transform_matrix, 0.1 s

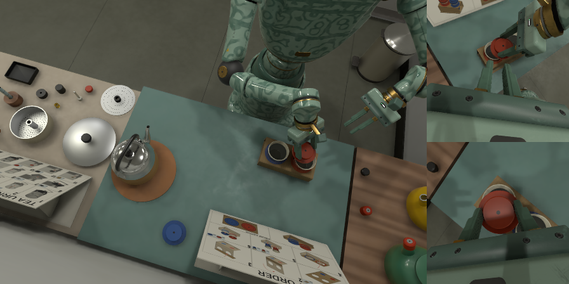R 558 -25 126, 41 29 -86, 57 -82 0, 56. L 512 82 233, 38 -60 -70, -85 -53 0, 19. Base. Camera 862 -373 1019, -34 3 -94, -3 100 5
right matrix: 0.709 0.574 0.410 0.558 0.495 -0.819 0.290 -0.025 0.502 -0.003 -0.865 0.126; gripper: 0.056
left matrix: 0.371 -0.848 0.379 0.512 -0.594 -0.530 -0.604 0.082 0.714 -0.002 -0.700 0.233; gripper: 0.019
base: 0.000 0.000 0.000

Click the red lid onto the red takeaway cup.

right matrix: 0.705 0.574 0.417 0.574 0.491 -0.819 0.297 -0.013 0.512 -0.004 -0.859 0.117; gripper: 0.054
left matrix: 0.370 -0.848 0.379 0.512 -0.594 -0.530 -0.605 0.082 0.714 -0.001 -0.700 0.233
